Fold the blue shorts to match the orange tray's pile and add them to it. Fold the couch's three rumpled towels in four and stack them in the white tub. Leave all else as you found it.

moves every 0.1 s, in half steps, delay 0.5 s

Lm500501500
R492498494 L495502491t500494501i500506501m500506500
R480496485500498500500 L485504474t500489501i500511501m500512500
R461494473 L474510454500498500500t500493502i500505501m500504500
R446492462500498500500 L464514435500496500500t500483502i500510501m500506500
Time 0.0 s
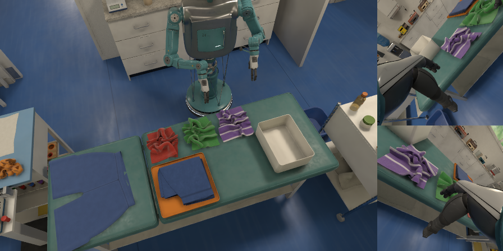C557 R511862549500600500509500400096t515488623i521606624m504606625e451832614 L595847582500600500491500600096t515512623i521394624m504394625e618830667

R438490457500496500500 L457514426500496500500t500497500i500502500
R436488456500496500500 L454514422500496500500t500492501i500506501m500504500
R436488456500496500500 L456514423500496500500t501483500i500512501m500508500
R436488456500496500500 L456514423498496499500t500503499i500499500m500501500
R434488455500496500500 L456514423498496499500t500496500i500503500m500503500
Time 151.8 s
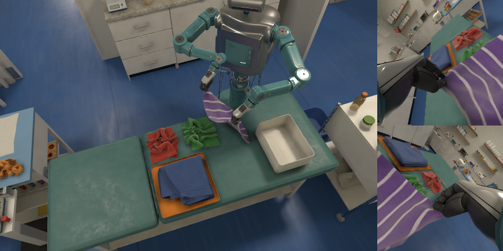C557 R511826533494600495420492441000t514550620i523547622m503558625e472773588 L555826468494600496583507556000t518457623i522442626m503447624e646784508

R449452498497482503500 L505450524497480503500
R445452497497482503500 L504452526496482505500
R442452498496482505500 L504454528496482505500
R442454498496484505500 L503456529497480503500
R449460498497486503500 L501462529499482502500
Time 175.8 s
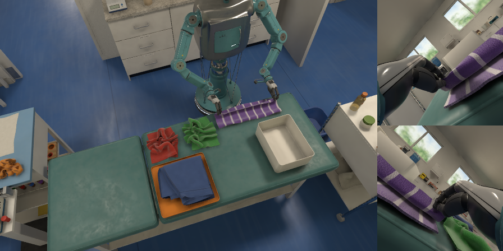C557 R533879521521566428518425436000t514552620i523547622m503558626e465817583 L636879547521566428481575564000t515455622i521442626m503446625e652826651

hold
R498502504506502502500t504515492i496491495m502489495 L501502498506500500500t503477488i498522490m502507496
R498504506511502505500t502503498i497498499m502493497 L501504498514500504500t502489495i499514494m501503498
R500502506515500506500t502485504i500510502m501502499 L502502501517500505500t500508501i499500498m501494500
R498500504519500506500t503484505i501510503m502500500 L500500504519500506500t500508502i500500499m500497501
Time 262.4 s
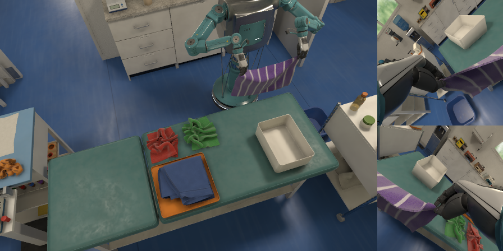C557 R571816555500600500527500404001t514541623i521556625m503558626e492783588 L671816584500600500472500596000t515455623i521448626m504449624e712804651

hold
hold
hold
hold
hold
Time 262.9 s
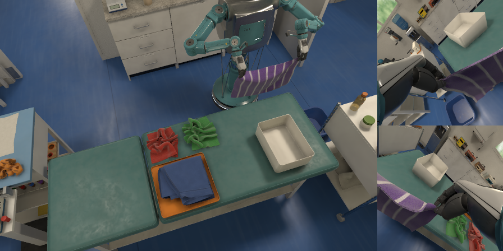C557 R570819555500600500527500404001t514541623i521556625m503558626e491784589 L672819585500600500472500596000t515455623i521448626m504449624e712805653

hold
hold
hold
hold
hold
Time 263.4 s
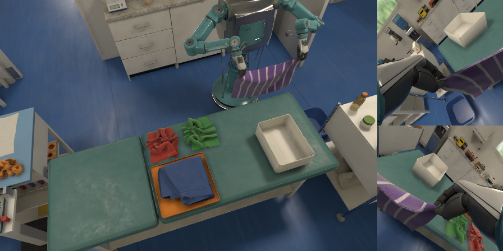C557 R570819555500600500527500404001t514541623i521556625m503558626e491784589 L672819585500600500472500596000t515455623i521448626m504449624e712805653

hold
hold
hold
hold
hold
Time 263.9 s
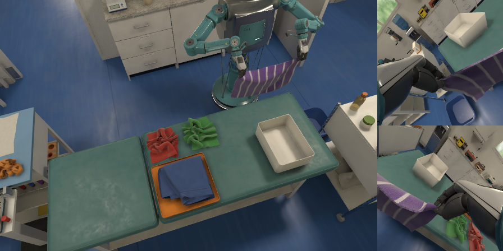C557 R570819555500600500527500404001t514541623i521556625m503558626e491784589 L672819585500600500472500596000t515455623i521448626m504449624e712805653

R503506499 L503508499
R503514499 L507514499
R505524498 L513524499
R507530494 L516530498
R509534495 L516534498
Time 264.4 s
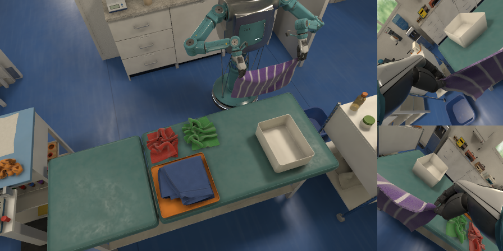C557 R570819555500600500527500404001t514541623i521556625m503558626e491784589 L672819585500600500472500596000t515455623i521448626m504449624e712805653

R509532495 L516532498
R506528496 L513528499
R503524497 L513524499
R503518497499500502500 L509520499
R503514499 L507512499
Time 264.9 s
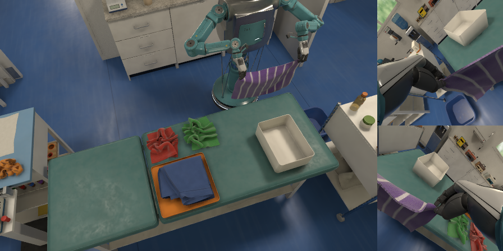C557 R571825554500600500527500404001t514541623i521556625m503558626e492787589 L675825584500600500472500596000t515455623i521448626m504449624e713806658

L503506499
R500502500
L500500500
hold
hold
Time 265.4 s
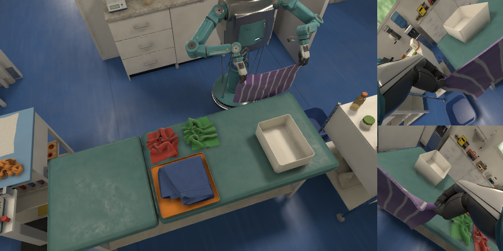C557 R572831553499600500527500404001t514541623i521556625m504558626e493790589 L678831584500600500472500596000t515455623i521448626m504449624e714807662

hold
hold
hold
hold
hold
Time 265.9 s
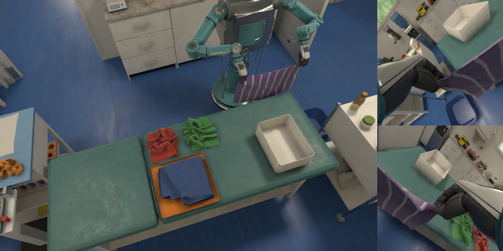C557 R572832553499600500527500404001t514541623i521556625m504558626e493790589 L678832584500600500472500596000t515455623i521448626m504449624e714807662

hold
hold
hold
hold
R501500498 L501502498
R503504488 L505504489
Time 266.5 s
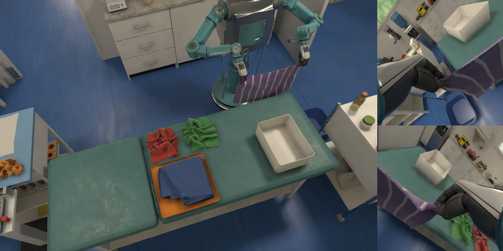C557 R572832553499600500527500404001t514541623i521556625m504558626e493790589 L678832584500600500472500596000t515455623i521448626m504449624e714807662

R507508477 L507510477
R511514463 L512514462
R512520451 L516520450499500502500
R513522447501498498500 L519522445
R513520447 L518520442500500500500
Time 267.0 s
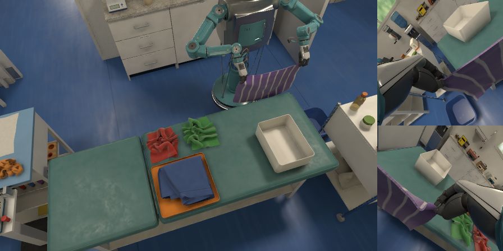C557 R573832552499600500527500404001t514541623i521556625m504558626e494791589 L678832583500600500472500596000t515455623i521448626m504449624e713807662

R513520447498500499500e523502486 L517520444
R514520445 L517520444498500499500
R515520448496500498500 L519520445
R515518448 L517520444496500498500
R515520448496500498500 L517520444
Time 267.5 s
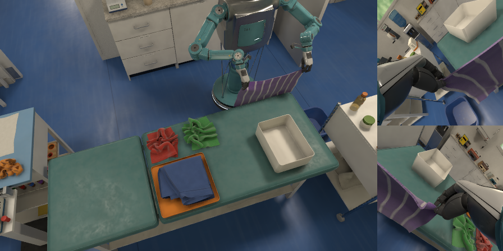C557 R576837541500600501528501404001t514541623i521556625m504558626e499793586 L682837570499600500472499596000t515455623i521448626m504449624e710809655

R515520448 L517520444496500498500
R515520450496500498500 L517520444494500500500
R515520450494500498500 L516522446494500500500
R514522452492500499500 L516520446493500497500
R512522455492500499500 L516520446493500497500
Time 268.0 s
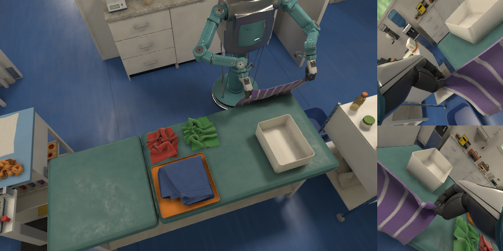C557 R580842528501600499528499404001t514541623i521556625m503558626e505794583 L686842557500600499472501596000t515455623i521448626m504449624e706810648

R512520462492500499500 L514518452492500499500
R511516468493502497500m501487494 L512516462492500499500
R508512475 L510512472
R505508483496500498500 L507510479496500498500
R502504490e503494497 L503506488
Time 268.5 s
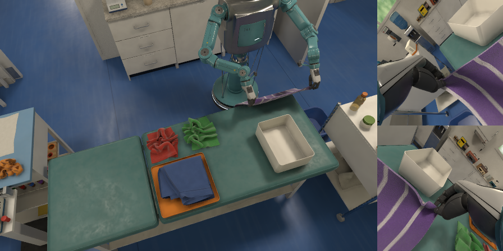C557 R584848513502600495528494404001t514541623i521556625m503558626e515797580 L691848540501600495472505596000t515455623i521448626m504449624e698810637

hold
hold
hold
hold
hold
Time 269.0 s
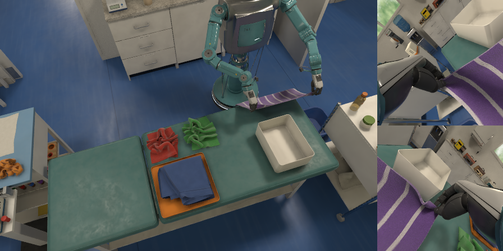C557 R586851507503600491528491404001t514541623i521556625m503558626e519798580 L693851533502600491472509596000t515456623i521448626m504449624e695809633

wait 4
R501502492498500499500 L504502486498500499500
R504506486496500500500 L508504475496500498500
R505508483496500500500 L509504469496500498500
R505506483 L511504470496500498500
R505506483496502498500 L508504471494500498500
R504506484 L507506473
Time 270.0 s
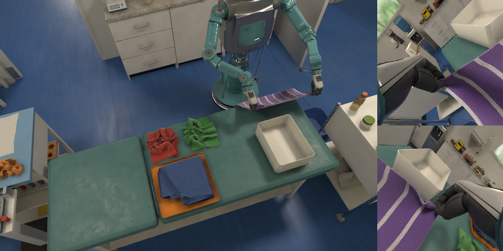C557 R586851507503600491528490404001t514541623i521556625m503558626e519797579 L693851533502600491472509596000t515456623i521448626m504449624e695809633

R502504490496500500500 L505504483
L503500493498500499500
hold
hold
L500500500
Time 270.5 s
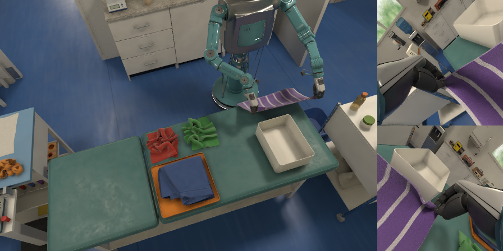C557 R587853502504599487527487405001t514541623i521556625m503558626e524798579 L695853525503599487473513595000t515456623i521448625m504449624e689806626

hold
hold
hold
hold
hold
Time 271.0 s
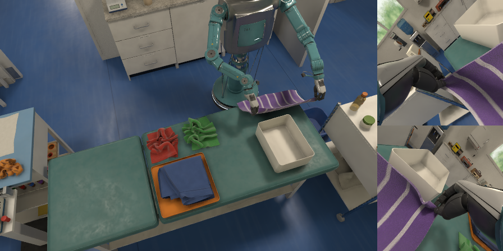C557 R587853501504599486527485405001t514541623i521556625m503558626e524799579 L696853523504599486473514595000t515456623i521448625m504449624e689805626

Le506492500
hold
Le513486499
R500502500 L500500500
R500510506498500499500 L500510506498500499500
R496520514494500498500 L496522514494500498500
R493532523493500497500 L494532526491500496500
R491536531489500495500 L491536533486500496500
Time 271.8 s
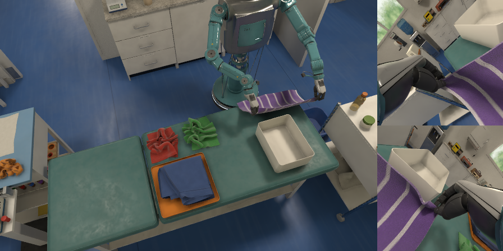C557 R587853502504599486527485405001t514541623i521556625m503558626e524798579 L696853523504599486472514595000t515456623i521448625m504449624e690804625

R491530537486500496500 L489530541486500496500
R490518539486502496500 L488518545486500496500
R488508538487502495500 L486508548486500496500t504474486
R487506540486500496500 L485506552486500496500
R487506542484500496500 L484506554484500496500e519526564
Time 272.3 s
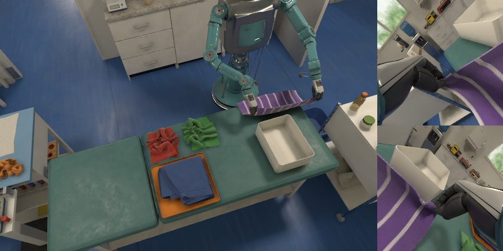C557 R586859506506598481527480406001t514541623i521556625m503558626e520803582 L695859528506598480473521594000t515456623i521448625m504449624e693809632

R489506543483500495500 L485508552483500495500e513526566
R487510542481500494500e468522534 L485510552481502494500
R488514545479500493500e471524538 L485514550479500493500
R488518545479500493500 L485518550479500493500
R489520543479500493500 L486522548479500493500
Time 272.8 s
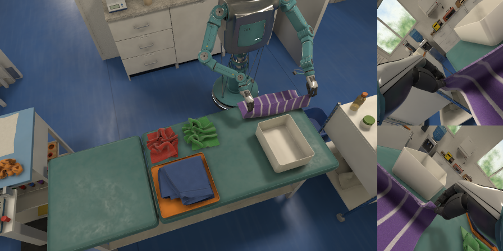C557 R584862516509594468526467409001t514542623i521556625m503558627e511810590 L691862540510594467474534590000t515456623i521448625m504449624e698818649

R487522542478500495500 L487522547478500495500
R487526542478500495500 L486524544478500495500
R488530538478500495500 L487530542479500493500
R489534537479500493500 L487534540477500493500
R489536537479500493500 L489538541477498493500e432532549
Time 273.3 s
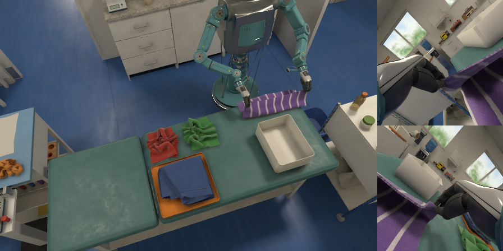C557 R581865527514586451523449417001t514542623i521556625m503559627e503817601 L688865553515586451476551582000t515456623i521448625m504450624e696827666

R489538537479500493500 L490540539479498493500e451520538
R493536532480500496500t505526487 L491538533483500493500
R494534526484500496500 L492534525485500494500
R494526519488500497500 L493524517488500497500
R496520514492500499500 L495518511490502498500
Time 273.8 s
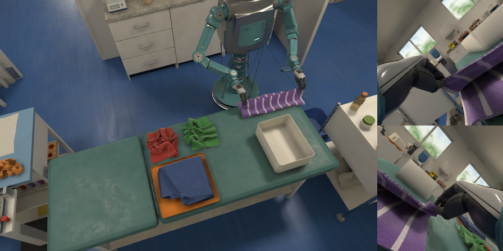C557 R577872537519574436520433428001t514542622i522556625m503559627e502825612 L684872564519574435479568571000t515456623i521448625m504450624e682836682

R499510508 L497510507
R499504502498500499500 L501502503
hold
L500500500
hold
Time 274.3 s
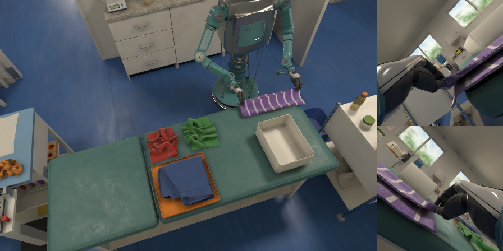C557 R576880543521565427518424438001t514542622i522556625m503559627e505829617 L682880570521564426482577562000t515456623i521448625m504450624e680837684

hold
R500504500 L498504506
R499508502 L496508509t504474487
R498510504t504519492i498484493m501488494 L495510511t503481491i498515492m501505497
R498510504t502505499i499494498m501494497 L496510509t501495498i499504497m500499500
R499506502492502499500t502495502i500501500m501499498 L497506507t500506502i500496500m500494502
R499504502486502496500t502492502i501502500m501500498 L498500506498500499500t501508502i500496500m500494502
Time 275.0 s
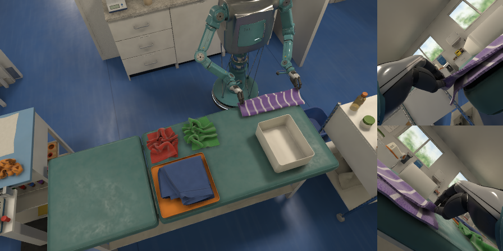C557 R576880543521564426518423438001t514542622i522556625m503559627e505829618 L682880570521564426483577561000t515456623i521448625m504450624e680837685

R501502503484500496500t502491502i501503500m500502499 L498496504t501510502i500495500m500493501
R502502501486500496500t501494501m500502500 L499496502497500501500i500497500m500496500
R503502499489500495500t500496500i500503500m500503500 L501498503t500505500i500496500m500496500
R500500500493500497500t500499500 L500498504498500499500t500501500i500499500m500499500
R499498502500500500500t500497500i500503500m500503500 L498498504t500502499i500497500m500497500
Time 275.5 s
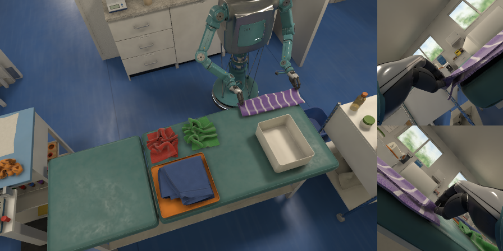C557 R576882543521561424517421441004t514539624i521558625m504558626e508831618 L681883573521564426483577561000t515459624i521444626m504445625e680837686

R499498502506500502500t500497500i500502500 L498496506m500498500
R499498502507500503500t500495499i500503500m500503500 L498496506502500501500t500503500i500496500m500496500
R498498504507500503500 L500498506i500498500m500498500
R498498506508500501500t500494500i500504500m500504500 L498498506t500503500i500497500m500497500
R498498506508500501500t500494500 L497496507
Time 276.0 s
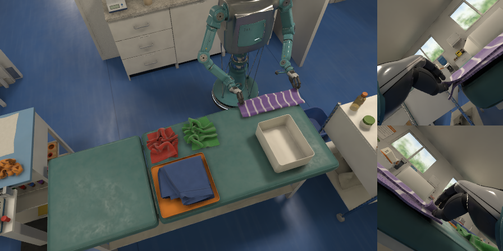C557 R576882543523553418514415449014t515532625i521561625m504561625e510832619 L681882573521562425483578560012t515467625i521440625m504440625e681837686

R497500507t500492500i500504500m500504500e491494496 L498496510t500503500i500497500m500497500
R496502509t500492500i500503500m500503500 L498496510502500501500
R498504510t500491501i500504500m500503500 L498496510t500504500i500497500m500497500
R497504512t500490501i500504500m500504500 L495494511t500502500
R497504512m500503500 L497496512t500503500i500497500m500497500
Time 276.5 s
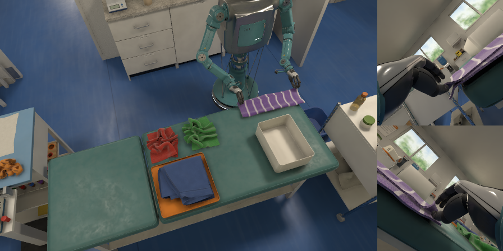C557 R576882544522559422516419444023t515528624i521566625m504566625e507831619 L681881575521563425483578560020t515470624i521436625m504435625e681836688

R497504512t500490501i500502500m500503500 L497496512t500502500
R499504508 L497492512t500503500i500497500m500497500
R500504506502500501500t499500500i500502500m500502500 L495490513
R498504506t500504500 L496490516t500503500i500498500m500498500
R498504506t500504500i500503500m500502500 L496490516i500498500m500498500
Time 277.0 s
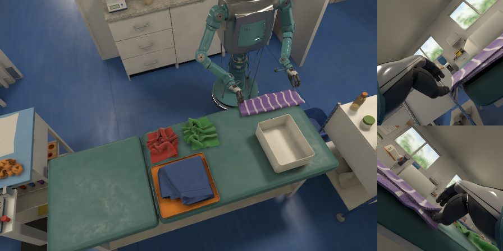C557 R575882546522560423516420443033t515523624i521571625m504570625e506830619 L680880577521563426482577561027t515474624i521432625m504432625e681836691

R498504506 L496490516t500503500i500498500m500498500
R500504506502500501500 L496490514i500498500m500498500e490498520
R499504508 L496488514e490498520
R497504507502500501500 L494490515502500501500e495496517
Le501498509
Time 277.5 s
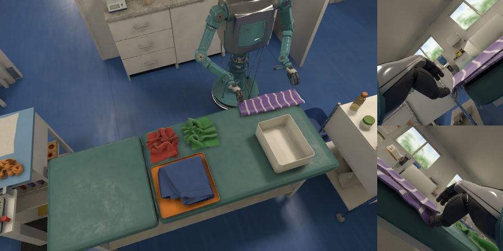C557 R574883549522560423516420442043t515516624i521574625m504574625e505831620 L679878581521563426482577561034t515478624i521428625m504428625e681835696

hold
hold
L500498500
hold
R501502503500502500500t500498500i500502500m500503500 L493496495504498500500
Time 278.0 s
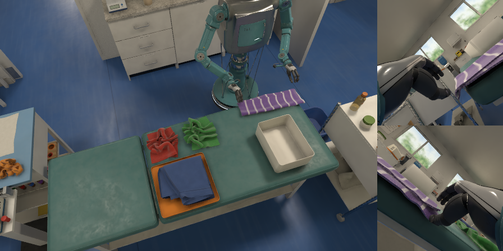C557 R574884551521561424517421441043t515518624i521576625m504575625e505831621 L678875585521564426482577562039t515480624i521426625m504426625e680834700

R502504505498506499500 L479488483512498503500
R504506510496510498500t500498500 L465480470517500505500
R505506513496512500500 L457472463521500507500e468516478
R505506513496514500500t500499500 L450470459526500506500e501510457
R507506509496516498500 L441480456531500509500e516508435
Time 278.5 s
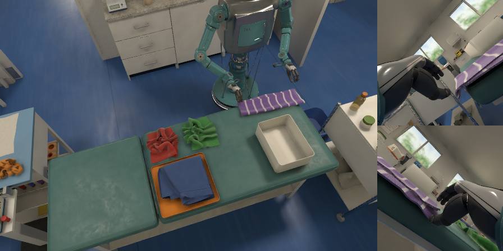C557 R574884551521561424516421441044t515518624i521576625m504576625e505831621 L677875585521565427482576562039t515480624i521426625m504426625e679834700

R510506506496518498500 L435490453535502510500
R509504504498520499500 L429496453537502511500
R509502504500520500500 L425500456537502509500
R510500502500520500500 L423504457537500511500
R510500502502520501500 L425506456537500511500e466498401
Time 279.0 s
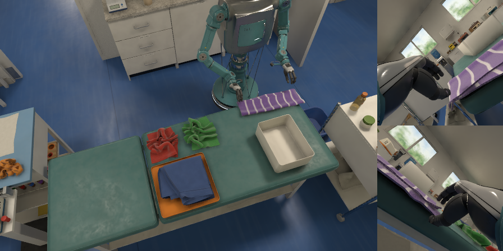C557 R575886553513559420509419442047t515516624i521578625m504578625e511835625 L666869576517580442477561576039t515480624i521426625m504426625e674838692

R508502501502520501500 L431508458535500510500e481486395
R506502500500520500500 L437510458535500510500e490474394
R505500498497518501500 L447514461535500510500e479472405
R504500495494514500500 L456518464535500510500
R500502489488508502500 L467528471532500511500
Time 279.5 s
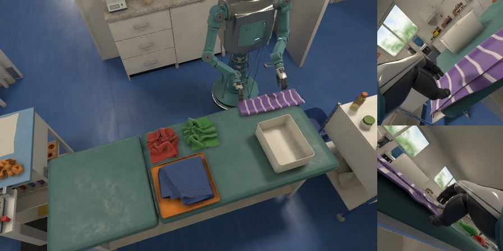C557 R577886554498558419499419442048t515515624i521578625m504578625e521838628 L646870565509595471473530591039t515480624i521426625m504426625e667840667

R498500484486504503500 L478534475527500509500
R499500482486500503500 L488532482521500507500
R500500485490500502500 L492524488513500505500e495480470
R498500490496500500500 L496514494507500503500
R499500497498500499500
